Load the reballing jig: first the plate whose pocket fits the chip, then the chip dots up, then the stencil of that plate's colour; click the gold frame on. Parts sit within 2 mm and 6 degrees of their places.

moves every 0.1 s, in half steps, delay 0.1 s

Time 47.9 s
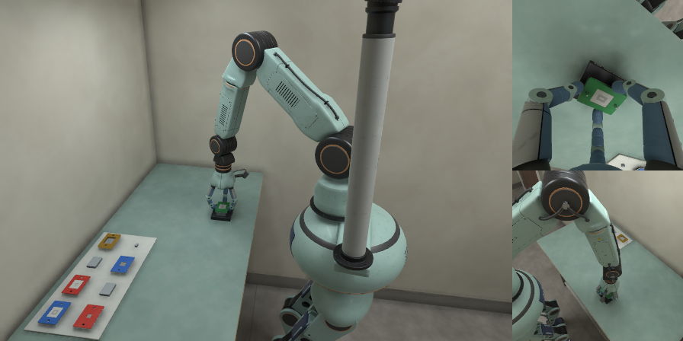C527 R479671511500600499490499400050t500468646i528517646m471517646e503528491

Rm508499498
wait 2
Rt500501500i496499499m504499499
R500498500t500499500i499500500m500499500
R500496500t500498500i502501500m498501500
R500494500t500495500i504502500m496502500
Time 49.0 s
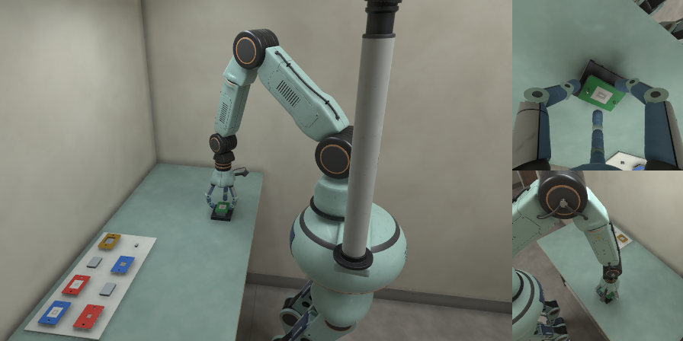C527 R479669511500600499490499400062t500462646i533519646m466520646e504526491

R500486500
R500492500
hold
hold
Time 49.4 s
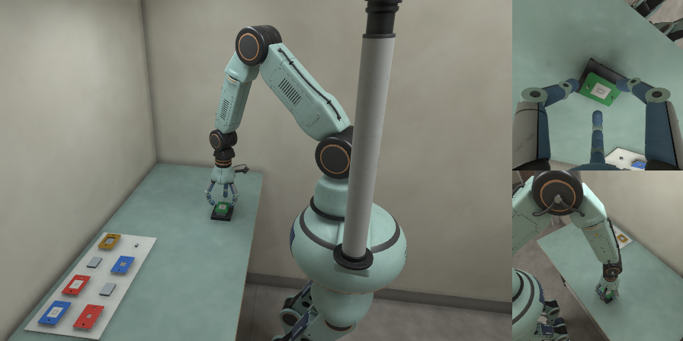C527 R480666511500600499490499400064t500460646i534520646m465520646e505524489

hold
R500492500
R496486498
R486482491
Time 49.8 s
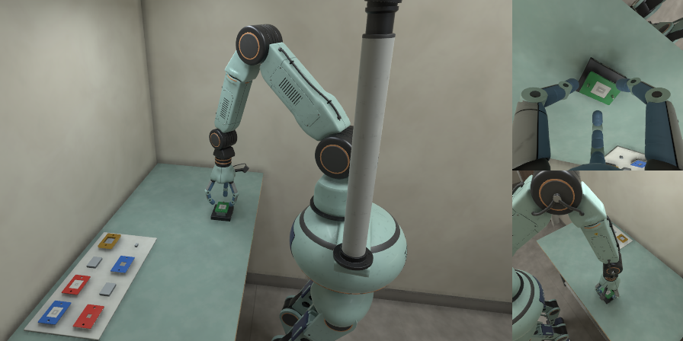C527 R479665511500600499490499400064t500460646i534520646m465520646e505524489

R471482483
R450488471
R432498459
R419502452
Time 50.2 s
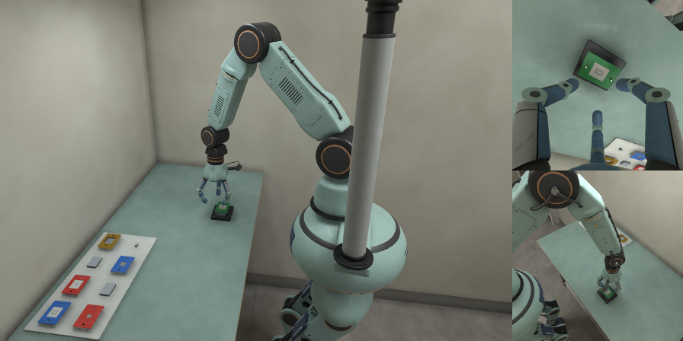C527 R473662507500600499490499400064t500460646i534520646m465520646e504522485

R413502448
R411500448
R413500448
R413500446
